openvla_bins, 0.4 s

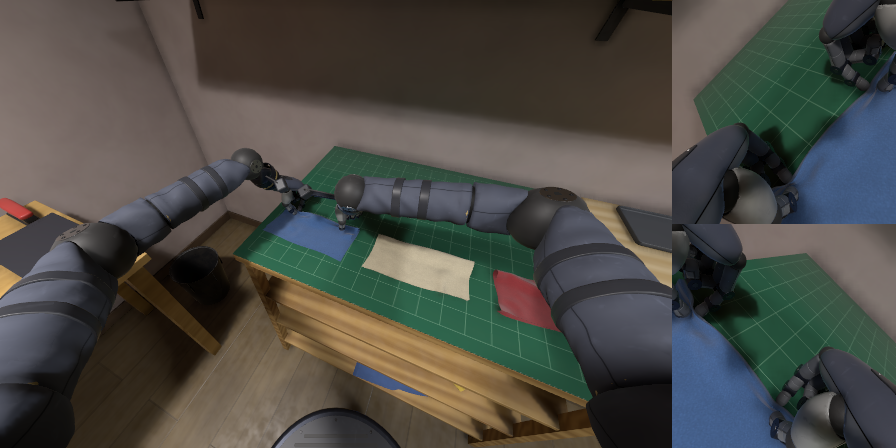R 19 3 692, -6 71 70, 12 -69 71, 0, tips 16 37 121, 17 60 123, 7 44 71, -10 40 63, -21 40 57. L -122 -43 738, 2 74 67, -68 51 -53, 0, tips 16 -38 121, 17 -58 123, 6 -44 69, -10 -40 61, -21 -40 56. Base. Head 0 45. Camera 1305, 0 -71 -71

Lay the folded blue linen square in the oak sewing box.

128 129 126 128 128 128 0 128 134 127 128 122 127 128 128 124 128 128 124 128 128 127 126 129 126 126 127 129 0 128 128 128 128 129 128 128 128 124 128 127 125 127 128 126 128 128 128 128 128
